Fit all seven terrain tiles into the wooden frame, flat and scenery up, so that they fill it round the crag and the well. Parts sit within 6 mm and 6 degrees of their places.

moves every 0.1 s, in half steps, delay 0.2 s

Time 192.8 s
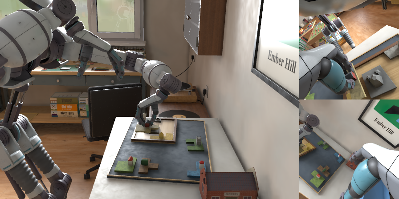C519 R458566518500600500599500510119t521486652i530630654m506630655e363563438 L499660621498600500599502490016t522461653i534424654m510424655e478592710

hold
hold
hold
L500506500498502500500
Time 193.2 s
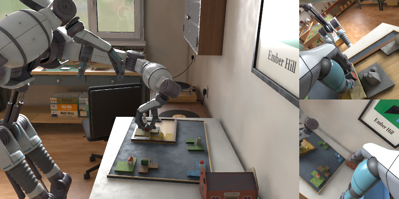C519 R458566518500600500599500510119t521486652i530630654m506630655e363563438 L499663621498600500599502489016t522461653i534424654m510424655e478593710

L500512500496504500500
L500512500496504500500
L502506500
L502504500
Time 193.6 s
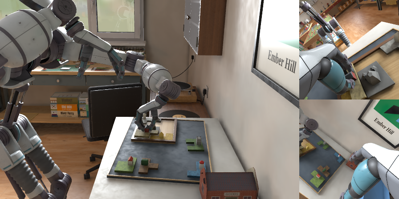C519 R458566518500600500599500510119t521486652i530630654m506630655e363563438 L499665621498600498599502487016t522461653i534424654m510424655e478594710

L500504500t501480494i499509498m499511495
L498506500
L498508500
L500508500
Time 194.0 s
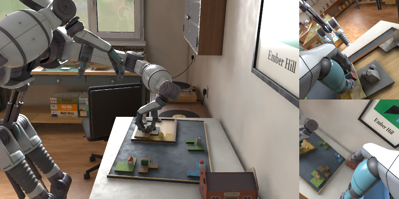C519 R458566518500600500599500510119t521486652i530630654m506630655e363563438 L499666621498600498599502487016t522461653i534424654m510424654e478595710

L500508500t501482494i499508497
Lt501483495m499510496
L498504500
hold
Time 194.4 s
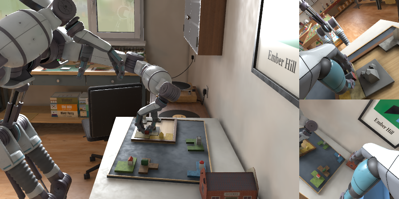C519 R458566518500600500599500510119t521486652i530630654m506630655e363563438 L499668621498600498599502487016t522461653i534424654m510424654e477595710

hold
L500500500
hold
Lt501487496i499506498m499507497
Lt500496499i500502500m500502499
L500498500t500501500i500499500m500499500
hold
L500498500i500499500m500499500
Lt500501500i500499500
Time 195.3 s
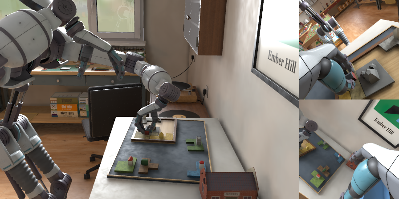C519 R458566518500600500599500510119t521486652i530630654m506630655e363563438 L499668621498600498599502487020t522463653i534423654m510423655e477595710

L500494500t500503500i500497500m500497500
L500480498500498500500t500506500i500493500m500493500
L499460492500494500500i500495500e504480504
L500438462500476500500i500497500e511474493
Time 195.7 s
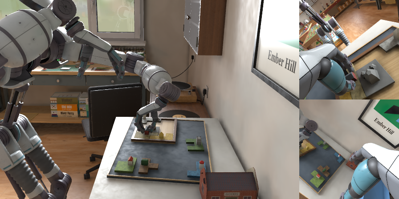C519 R458566518500600500599500510119t521486652i530630654m506630655e363563438 L499666621498600498599502487026t522466653i534419654m510419655e477595710

L499426426500456500500t499501500e514478480
L497448392500438500500i499499500e515494466
L497476372500426500500m499500500e514508460
L496498364500422500500e512518459
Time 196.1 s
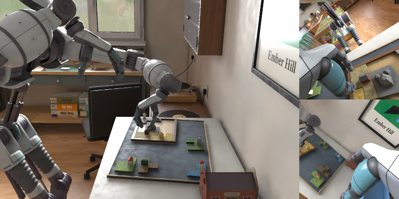C519 R458566518500600500599500510119t521486652i530630654m506630655e363563438 L499653607500600498599501516033t521469653i534416654m510415655e480591706

L498500363498420500500e510516461
L498498363498418498500e508510461
L497498366498420498500e510508459
L495500366498422500500e513500452
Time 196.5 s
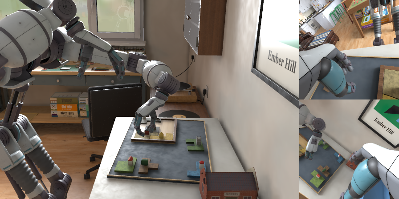C519 R459566518500600500599500510119t521486652i530630654m506630655e364563438 L499653578500600501573499568033t521469653i533415654m509415655e483593696

L497506370496424500500e515496448
L498520384496432498500
L496542404496442498500
L498546440496464498500
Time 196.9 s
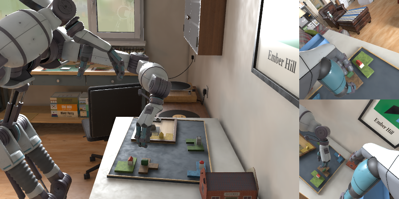C519 R458566518500600500599500510119t521486652i530630654m506630655e364563438 L498654552499600502528498596033t521469653i533415654m509415655e486592684

L499538474498486498500
L499522494498496498500
hold
hold
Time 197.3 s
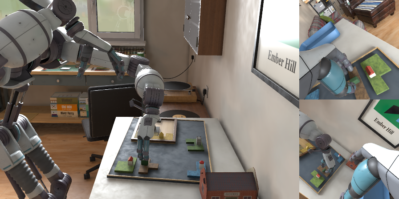C519 R458566518500600500599500510119t521486652i530630654m506630655e364563438 L498662543499600501511499599033t521469653i533415654m509415655e486596679

hold
L502512500t500499500i500501500m500502500
L502524502t500495500i500504500m500506500
L500532502t500492500i500507500m500509500
